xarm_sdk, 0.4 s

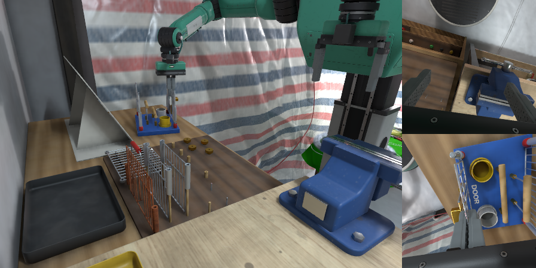R 403 -515 136, 0 -1 -100, 94 -35 0, 2. L 323 100 283, 0 0 -100, 0 100 0, 110. Base. Camera 911 373 387, -55 -74 -39, -81 59 2
right.set_servo_cartesian([402.7, -514.6, 136.5, 179.8, 0.5, 69.6])
right.set_gripper_position(13)
left.set_servo_cartesian([323.4, 99.6, 282.6, 179.9, -0.1, 180.0])
left.set_gripper_position(850)
base.move(0.0, 0.0, 0.0)

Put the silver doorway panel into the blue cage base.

right.set_servo_cartesian([402.2, -514.0, 123.3, 179.8, 0.4, 69.7])
right.set_gripper_position(0)
left.set_servo_cartesian([323.1, 99.9, 282.7, 179.9, -0.1, 180.0])
base.move(-0.1, 0.1, 0.0)
